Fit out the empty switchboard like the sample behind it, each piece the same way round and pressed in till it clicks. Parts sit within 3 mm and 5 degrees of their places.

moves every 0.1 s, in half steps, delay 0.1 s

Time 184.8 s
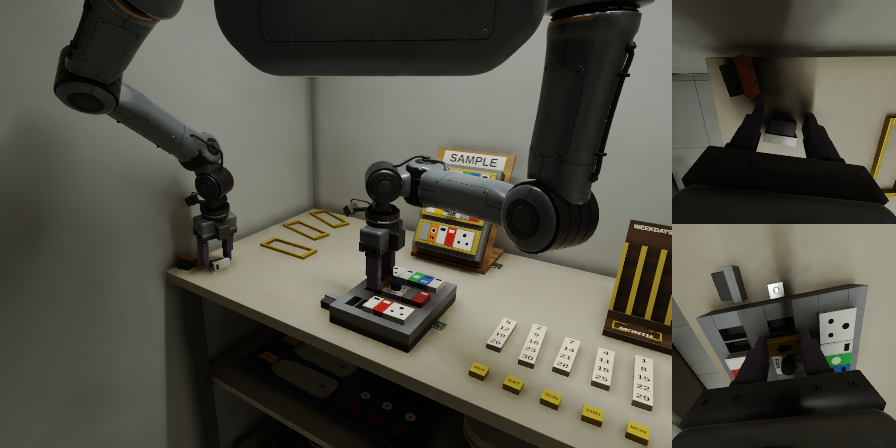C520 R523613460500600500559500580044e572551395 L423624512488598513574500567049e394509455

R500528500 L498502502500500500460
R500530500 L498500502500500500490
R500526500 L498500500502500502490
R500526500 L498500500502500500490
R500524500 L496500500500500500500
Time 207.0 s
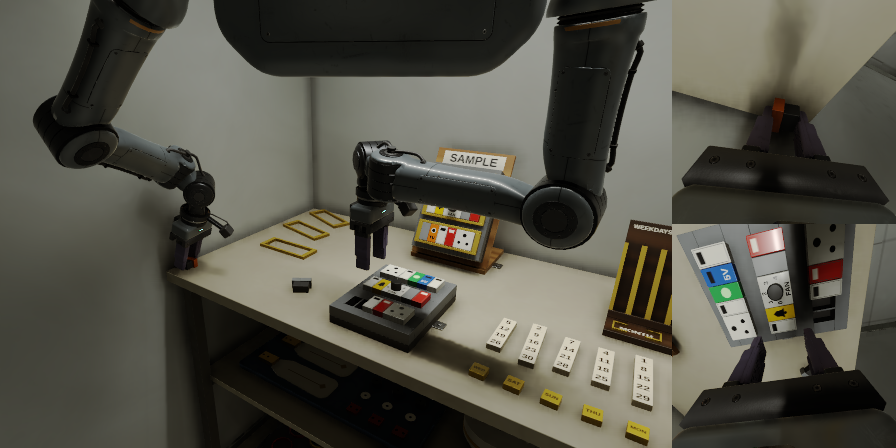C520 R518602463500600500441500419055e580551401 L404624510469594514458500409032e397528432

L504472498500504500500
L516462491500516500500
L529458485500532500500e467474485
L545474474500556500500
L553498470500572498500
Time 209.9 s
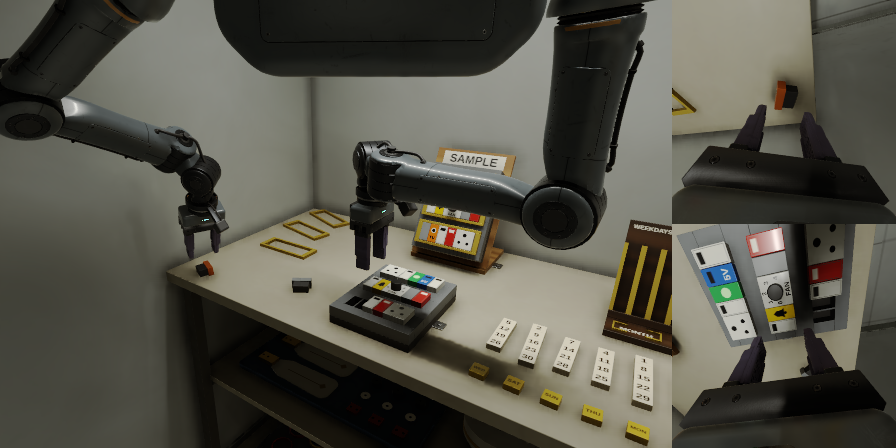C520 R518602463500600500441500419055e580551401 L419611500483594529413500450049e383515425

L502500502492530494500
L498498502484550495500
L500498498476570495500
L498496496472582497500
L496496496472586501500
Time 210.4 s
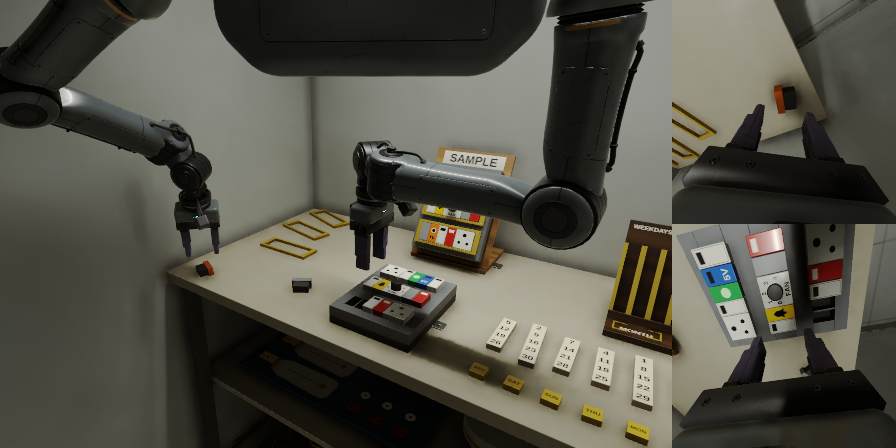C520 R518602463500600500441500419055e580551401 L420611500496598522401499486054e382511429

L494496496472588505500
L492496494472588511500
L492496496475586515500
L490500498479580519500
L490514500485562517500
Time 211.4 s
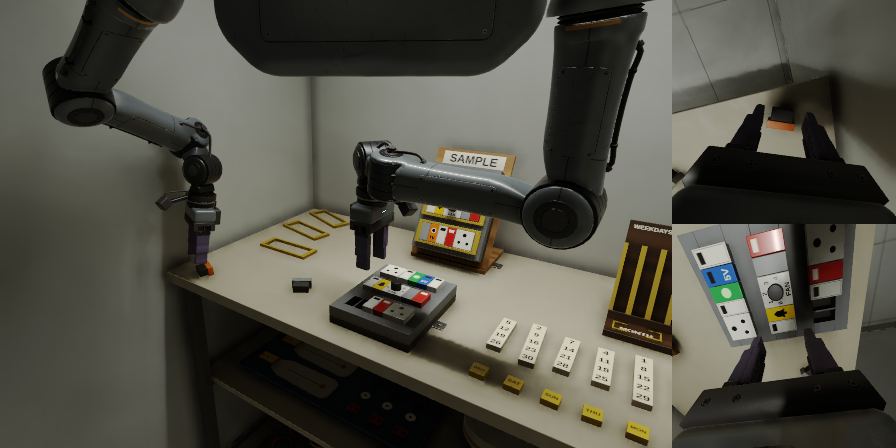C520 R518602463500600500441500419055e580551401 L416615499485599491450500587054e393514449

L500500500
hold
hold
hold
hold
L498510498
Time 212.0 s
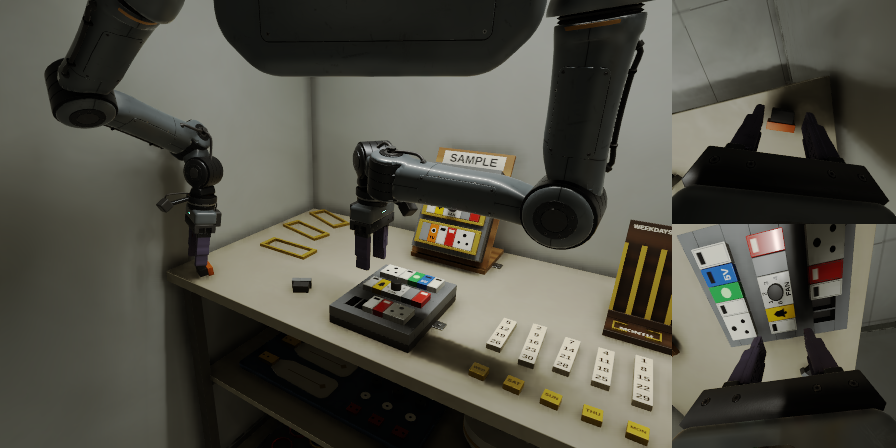C520 R518602463500600500441500419055e580551401 L416616499484598491450500587054e393514449

L496520498
L496528496
L496532496
L496528496
L498518500500500500460
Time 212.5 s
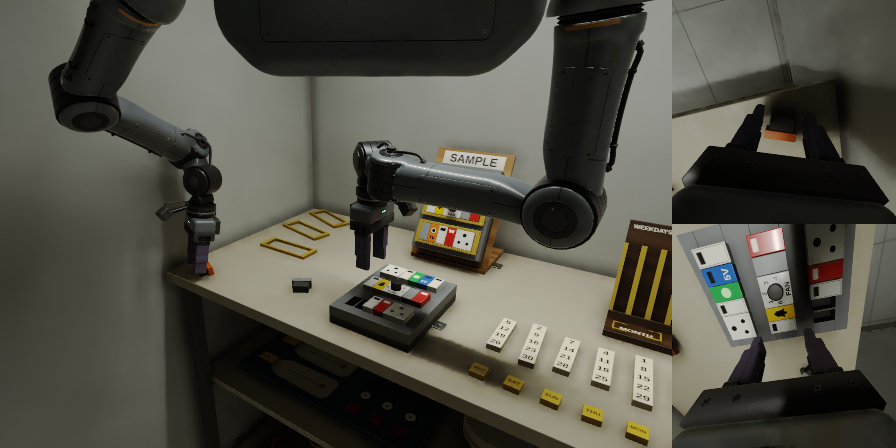C520 R518602463500600500441500419055e580551401 L415622498484598491450500587054e395516448

L500508502500500500460
L500502500500500500460
hold
L500500500500500500460
L500500500500500500490
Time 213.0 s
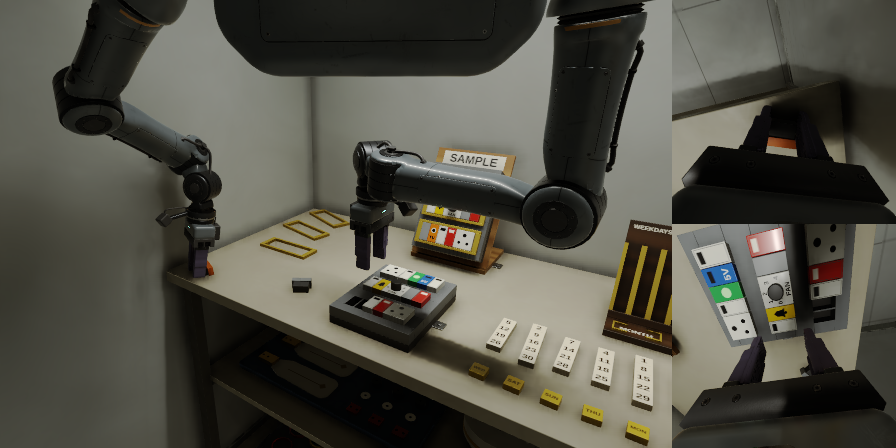C520 R518602463500600500441500419055e580551401 L415624498484598491450500587035e396517448

R500498502500498500505 L500498500500500500490
R498488512504488496500 L500486500500500500490
R497472528510472494500 L502472500
R492452552518450491500 L508454504504500496500
R488432570526432491500 L524442503508502492500
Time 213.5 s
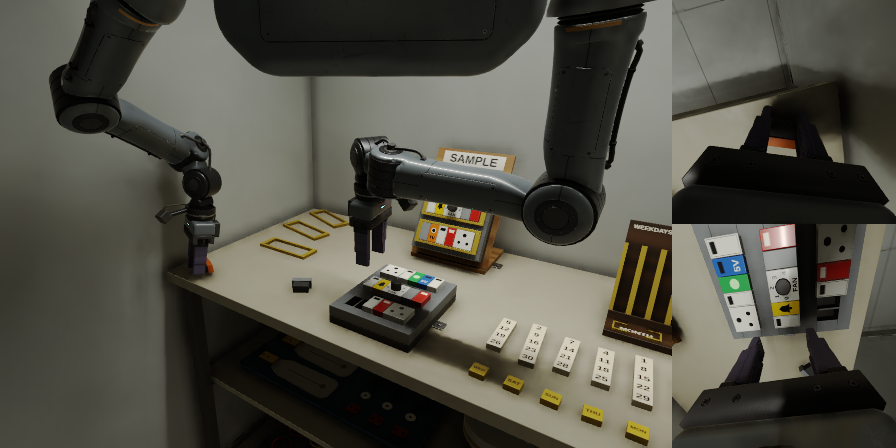C520 R518599466502600504450504414060e582550405 L415621498484598491450500587035e394516448

R485422579532422493500 L558448502517504481500
R483422581532418495500 L594462501529506469500
R482440571528430499500 L622470500537510459500
R482464557522446503500 L636472503540514453500e466482449
R489488536512468504500 L642472503542516450500
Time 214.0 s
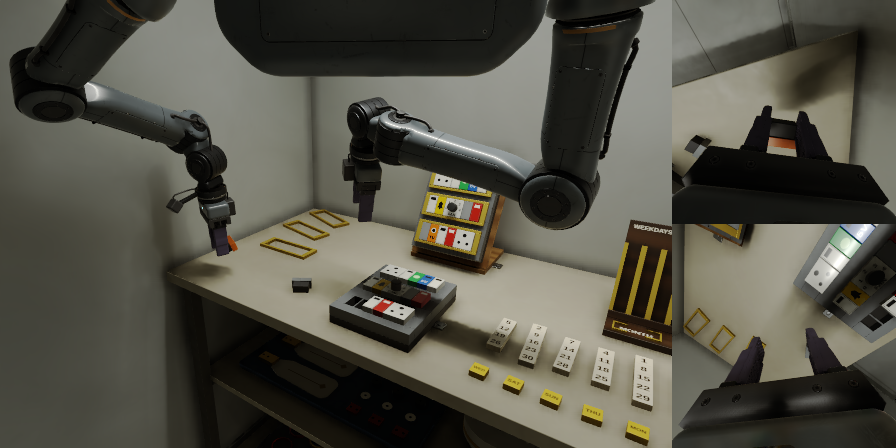C520 R514580487495595531517532407060e584549414 L434609499507599512454492588035e385510438

R495504518506488502500 L642468501542516450500
R498508508 L642466499542518448500
R500504502500500500500 L642466499540520449500
R500500500 L640466499540522451500
L638466497540524451500
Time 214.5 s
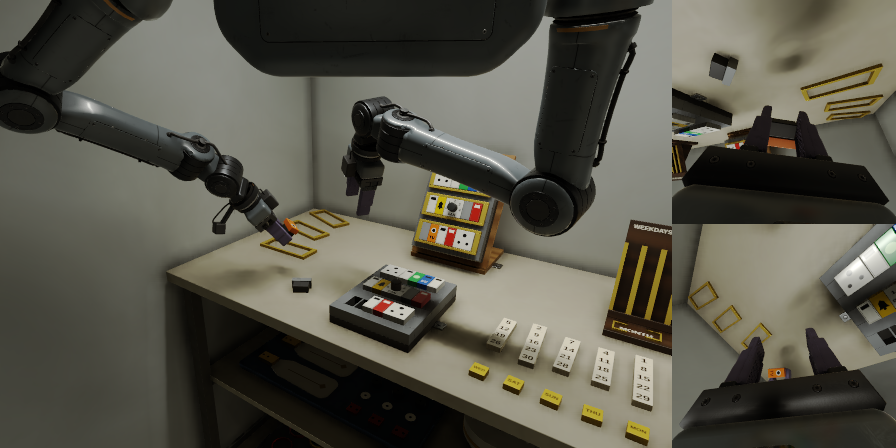C520 R512579492488593535530537412060e580550410 L474600499553574541462478590035e383514427

L634466493536526451500
L622468492532524455500
L590476495525518467500
L558484496515512479500
L526492499508508490500
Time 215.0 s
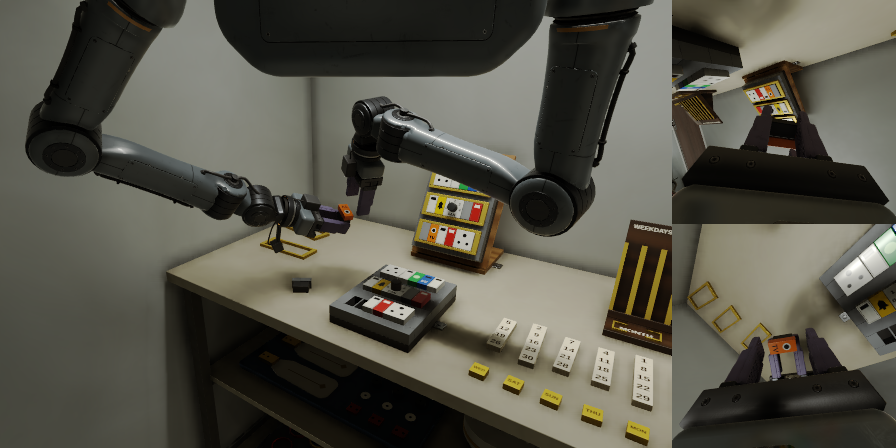C520 R512579492488593535530537412060e580550410 L507591497585531542469464588035e397530426

hold
hold
hold
hold
hold
hold
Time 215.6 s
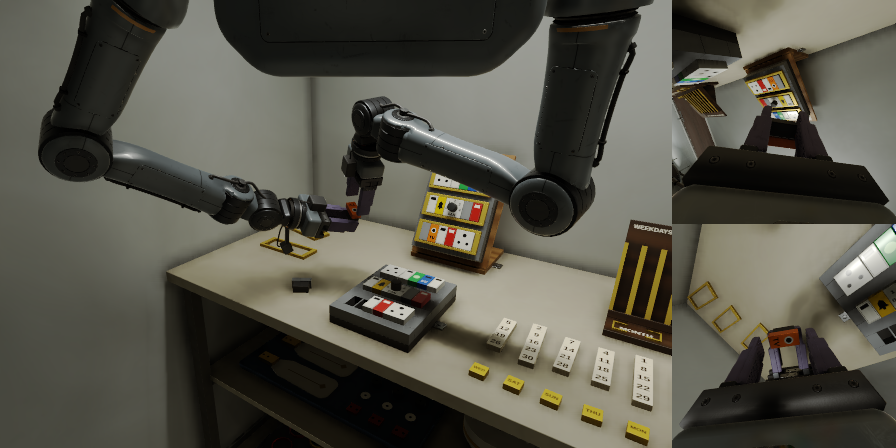C520 R512579492488593535530537412060e580550410 L510590497588526540470463588035e399531427

R498510504
R496520508500500502500
R496522510
R496520508500500500460
R498512506500502500460
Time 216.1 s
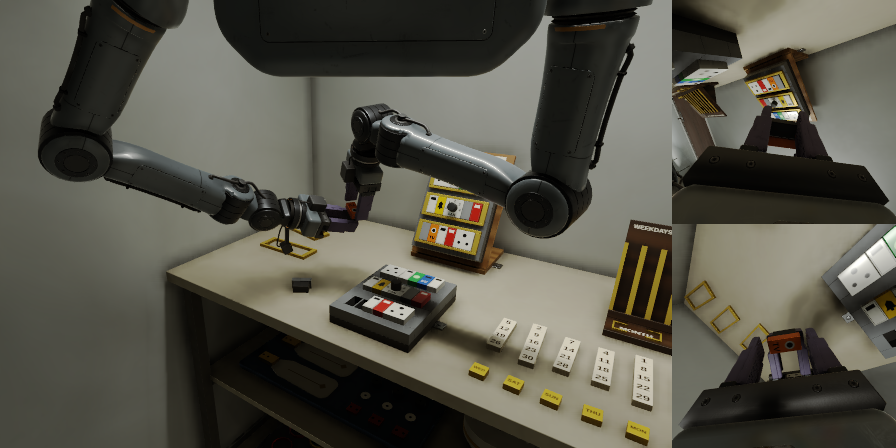C520 R511583494488593535530537412060e578550409 L510590497588526540470463588035e399531427

R500502502500500500460
R500500500500500500500
R500500500500500500460
R500500500500500500490
R500500500500500500490 L502500498500500500517
R500500500500500500490
hold
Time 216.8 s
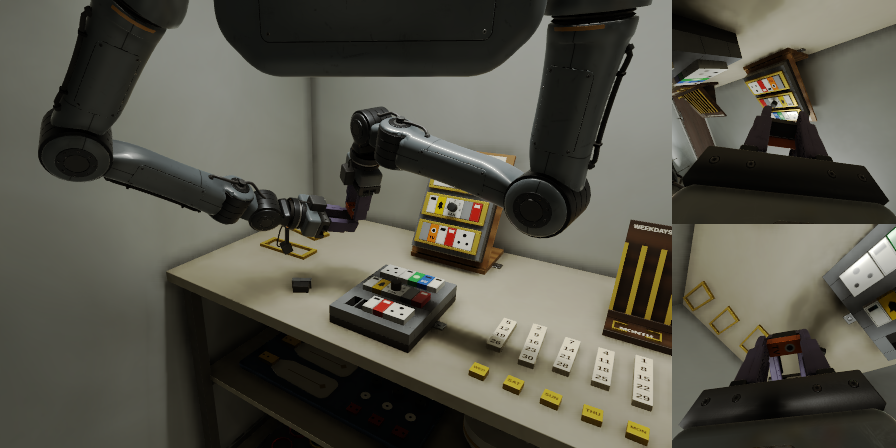C520 R511584494488593535530537412044e578550409 L510590497588526540470463588035e399531427

L500500500
hold
hold
L498500500
L490496496
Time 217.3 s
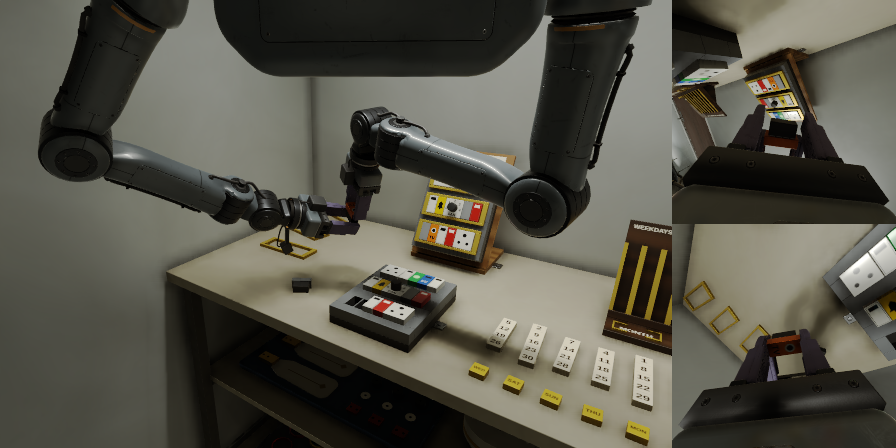C520 R511584494488593535530537412044e578550409 L510590497588526540470463588052e399532426

R500500498 L478492489
R500500494500496500500 L457490481498498502500
R500504486498490500500 L439488474496496506500
R499528472496472498500 L419494467487492518500e435436482
R497554458494454496500 L403502463475486533500
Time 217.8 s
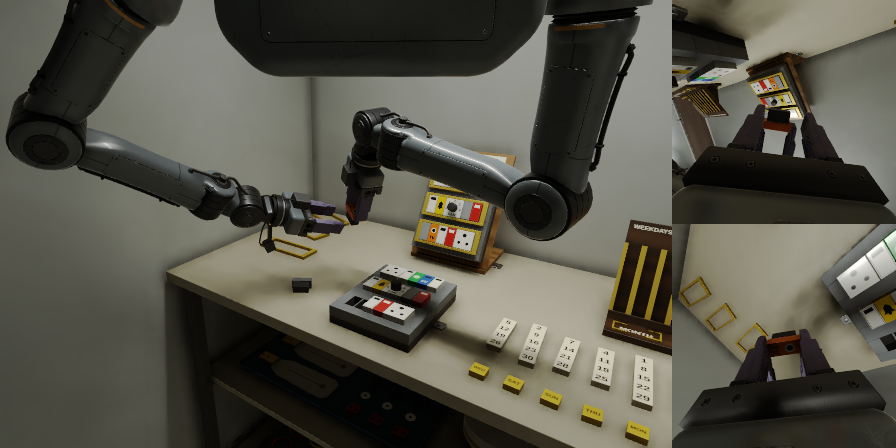C520 R511585492486593533536536414044e577550407 L499588492586531542470464588052e392526423

R496560446492438492500 L391510460464482547500
R498554436490422490500 L384516456456480560500
R500536432490414488500 L384514458456484562500
R499518428492408486500 L388512458458486560500
R501508428495406484500 L413508469468490547500
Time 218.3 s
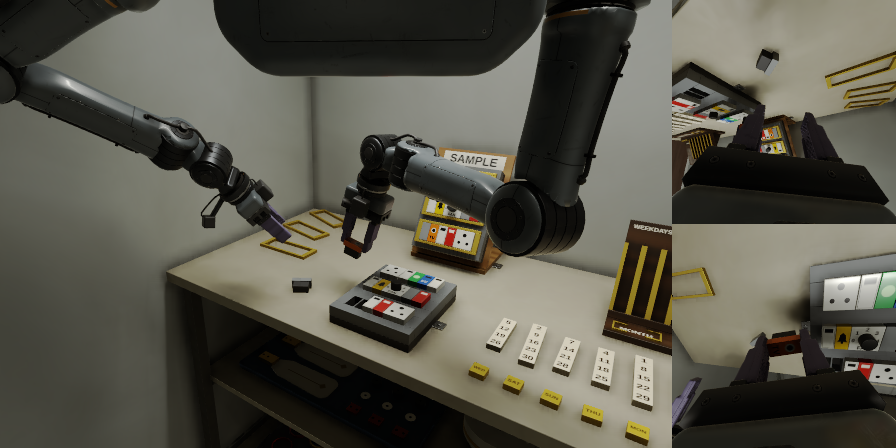C520 R511598475478597512586525456044e565551390 L468591480551580532469482593052e375501423

R505506428497406482500e489498478 L445506480479496531500
R506508430499406482500e505500482 L476504489
R504508430501406484500 L494502498496500504500
R504508432505408484500
R504512440508414486500
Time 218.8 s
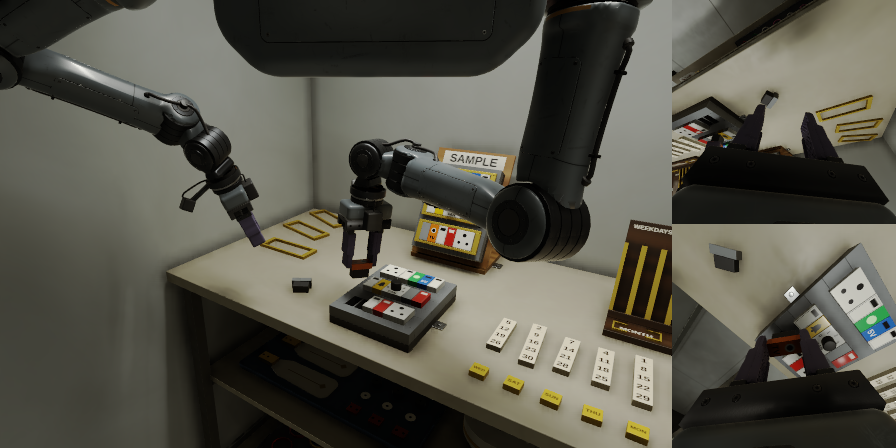C520 R512600455492600497590509543044e563550384 L457592476533592522468489594052e374497427

R504522452506430490500
R501530466504450494500 L500500500
R499530482504474498500
R500524496502490500500
R500512500
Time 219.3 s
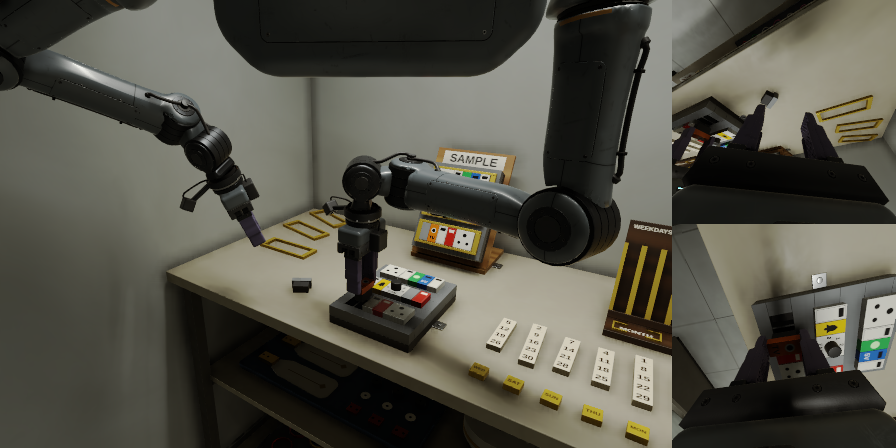C520 R512607446500600501559499581044e574551385 L458592476533592522468489594052e374497427

hold
hold
hold
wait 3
R500506500
R500512502498502500500
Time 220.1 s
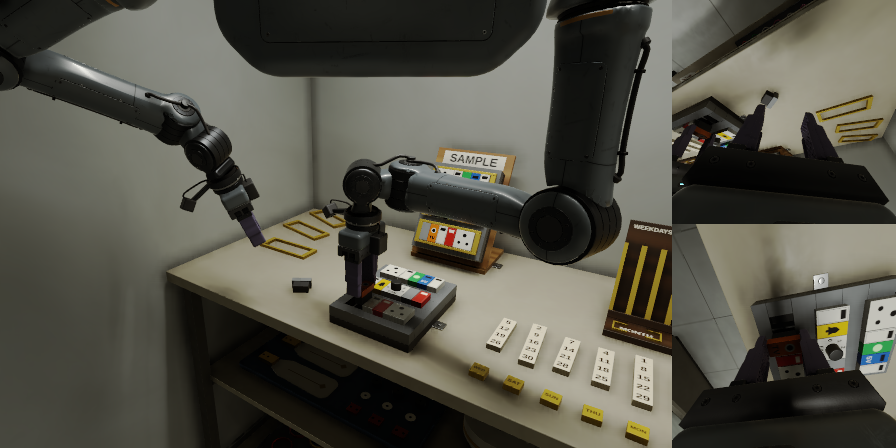C520 R512608446500600500559500581044e574551386 L458592476533592522468489594052e374497427

R502516502
R500518500
R500522498
R500526500
R500530500
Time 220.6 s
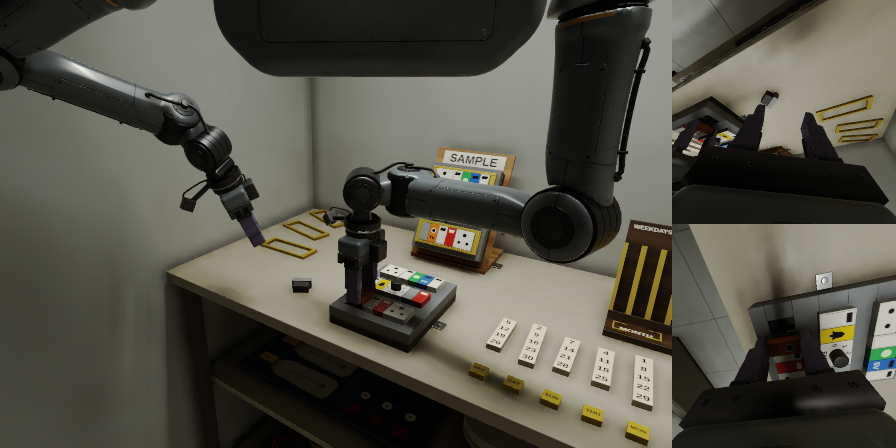C520 R512612446500600500560500580044e576551389 L458592476533592522468489594052e374497427

R500530500
R500532500
R502528500
hold
hold
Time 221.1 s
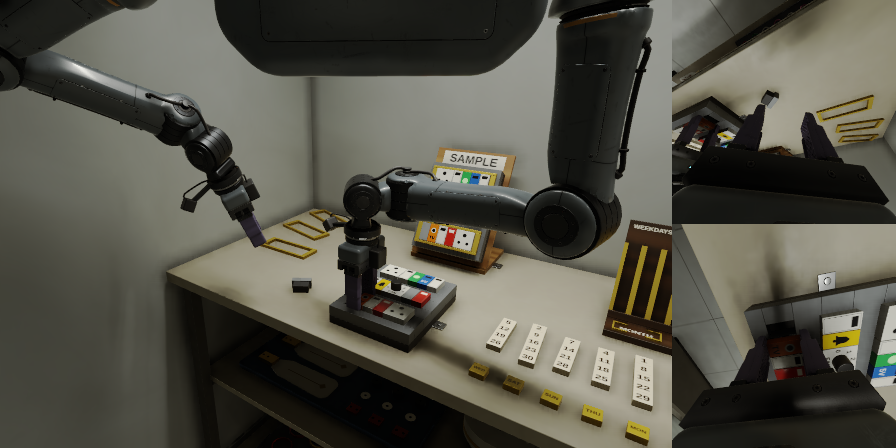C520 R512615446500600500559500580044e578551392 L458592476533592522468489594052e374497427

R502520500
R502514500
R502506500
R502500500
R502498500
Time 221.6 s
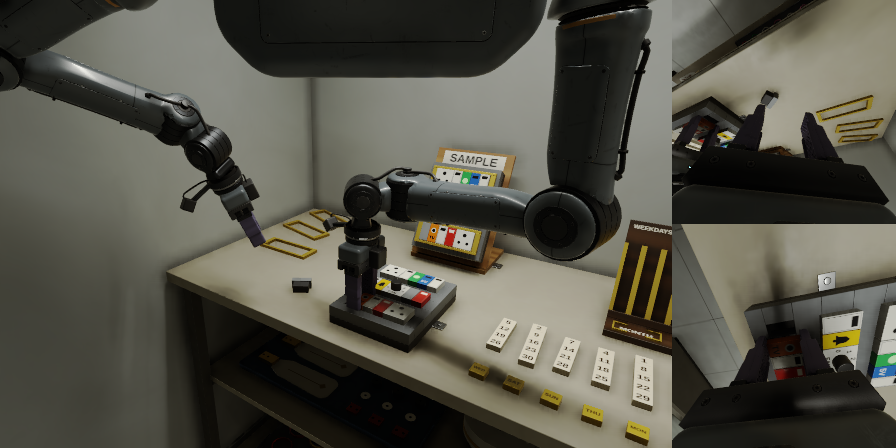C520 R512615446500600500560500580044e578551391 L458592476533592522468489594052e374497427

hold
hold
R500498500500500500511
hold
hold
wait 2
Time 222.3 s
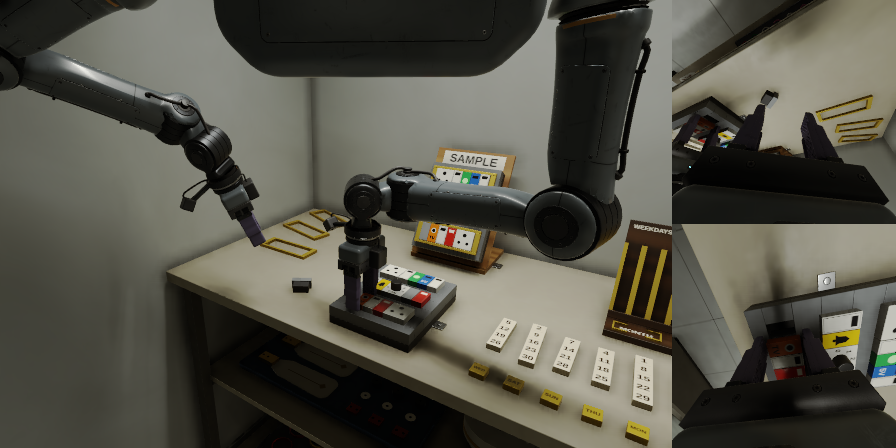C520 R512615446500600500560500580055e578551391 L458592476533592522468489594052e374497427

hold
R500494500 L504504500500492500503
R500482500 L514510498500480498500
R500464500500506500500 L528520495498462494500
R500448498498518498500 L542530493498440492500
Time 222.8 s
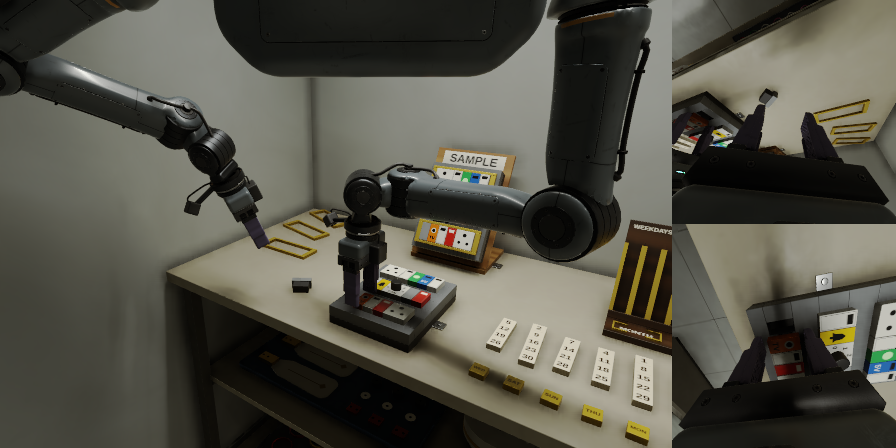C520 R512612446500600500560500580055e577551389 L460593476531592525458489590054e374499426

R500444500496540496505 L552538490498426492500
R502452500494564494500 L556542490500418490500
R502460502492578492500 L554540492502420490500e557588462
R498466502490580494500 L546538488502428492500e561576476
R496468502490580496500 L538538491502436492500e564568496
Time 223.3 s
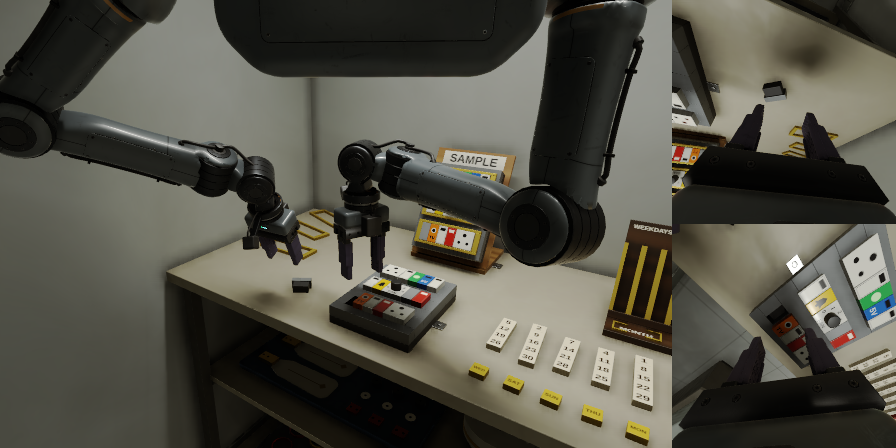C520 R512598446502600493593501538060e566550382 L474604474515590541408497540055e386520418

R496466502488588498500e480496493 L530542493504450494500
R494464502488594500500e480496491 L522544495504466498500
R492462504488596502500 L512538498502482500500
R492464504488598504500 L502526502
R490462506488598506500 L498514502
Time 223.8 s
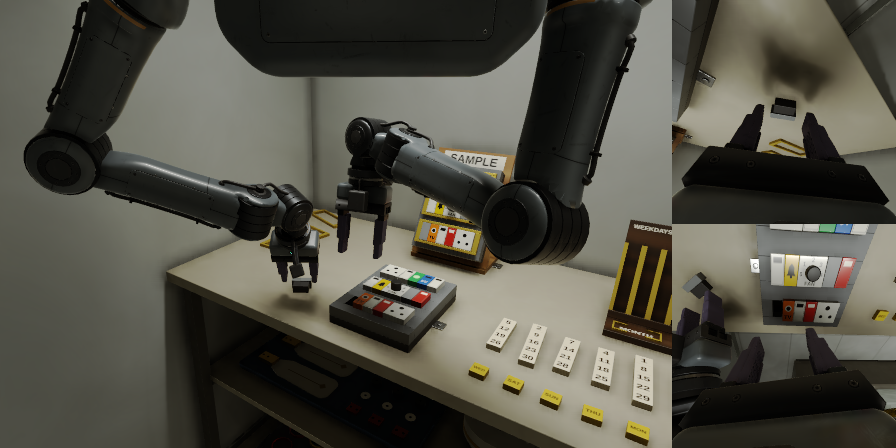C520 R511588447490598483588501452060e559548378 L480615472503589546400500506055e401534418

R490462506490596508500
R492464508494596510500
R492466510496596512500
R492478510496582512500
R490492508498564508500
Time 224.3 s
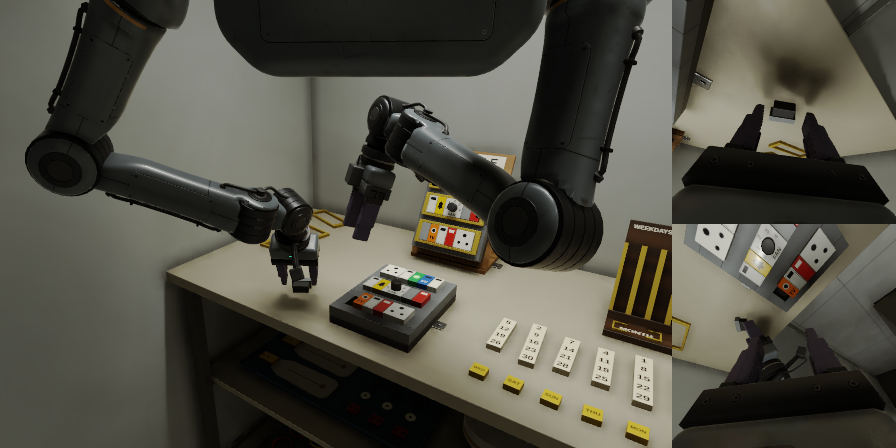C520 R508578449469595496514500401060e558546370 L480616472503589546400500506055e401535418

R490504504500538504500
R492510504500516502500
R494508502
L498500500
hold
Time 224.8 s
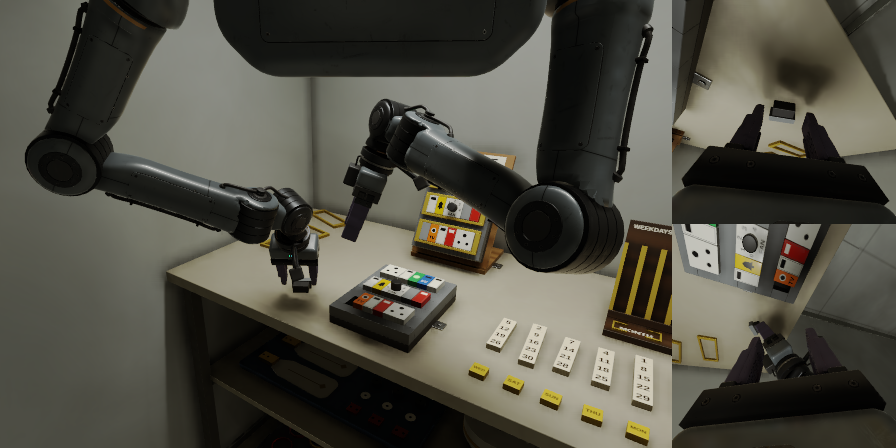C520 R506579450466594503489499401060e563546368 L480616472503589546400500506055e401535418

hold
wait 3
L500508504
L500516508500498500500
L502524512
L503530516
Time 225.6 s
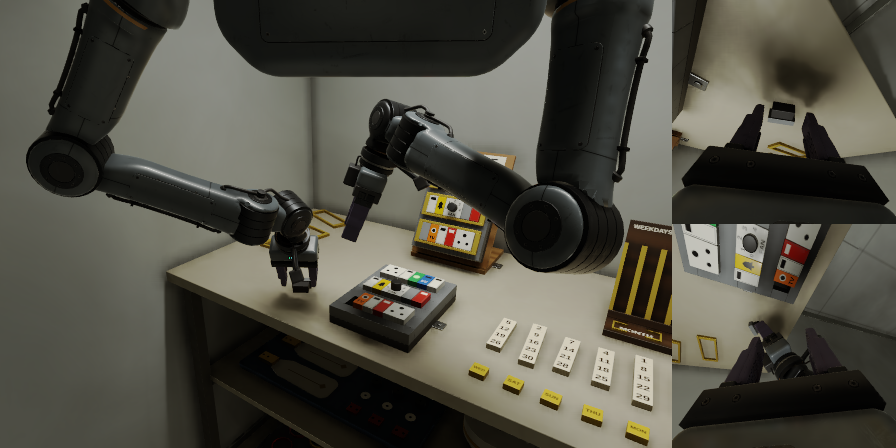C520 R506579450466594503489499401060e562546368 L480618473503589546400500506055e402535418

L500524514
L500514508500500498460
L498508504500500498460
L498502500500500500460
L500500500
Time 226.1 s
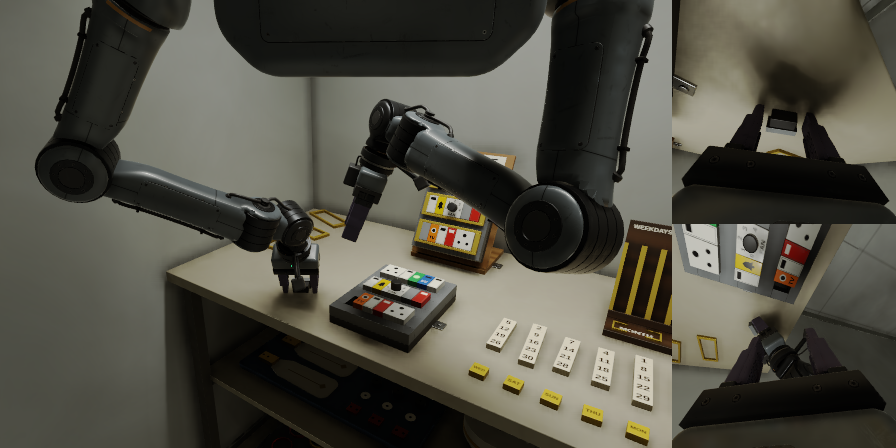C520 R506579450466594503489499401060e562546368 L480623476503589546400501506055e405537417

hold
L500500500500500500460
hold
hold
L500498500
R502494500 L500486500
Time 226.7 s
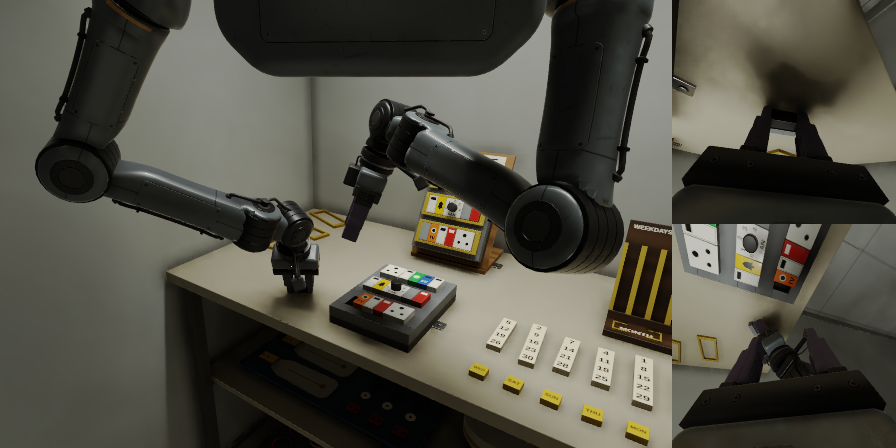C520 R506579450466594503489499401060e562546368 L480623476503589546400500506035e405537417

R504488498502500500500 L502472502502502500500
L508452508506508500500
R500500500 L523434517512516500500e483482529
R498508502 L549430538524536495500e485482543
R496510502 L576436553538556489500
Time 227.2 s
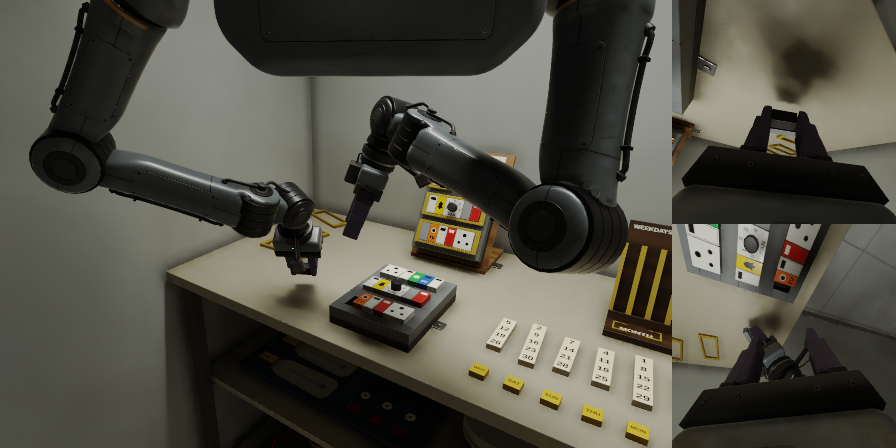C520 R507578450466594504489500401060e563546368 L484611478509585552401500516035e402534420

R498508500 L588442545547572480500
L583448525551580472500
L566456494547582464500
L549460462539582459500e463454529
L528466435530580453500
